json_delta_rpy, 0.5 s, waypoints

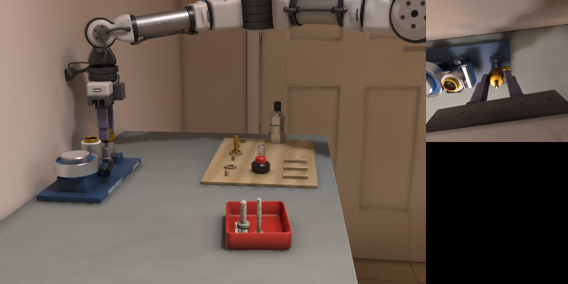R 901 -34 84, 0 1 -100, 13 -99 0, 35. Base. Camera 474 1038 360, 16 -95 -26, -99 -16 -2

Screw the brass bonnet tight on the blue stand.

{"arm": {"position": {"x": 0.1, "y": 0.6, "z": 0.6}, "rotation": {"roll": 0.1, "pitch": 0.0, "yaw": -11.0}, "grip": 0.00}, "base": {"forward": -0.6, "left": -0.3, "turn_left": 0.0}}
